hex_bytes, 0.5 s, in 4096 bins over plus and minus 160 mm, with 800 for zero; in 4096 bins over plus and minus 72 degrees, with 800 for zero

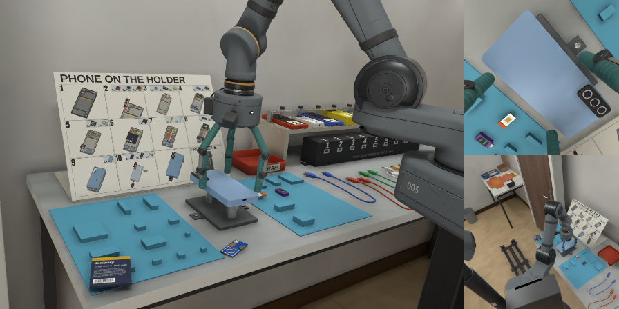R 25 324 823, 0 100 0, -83 -1 -56, 120. Base. Camera 390, 3 30 95, 100 -10 0

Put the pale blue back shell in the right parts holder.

7FE7FF82A8008008003B4800800800
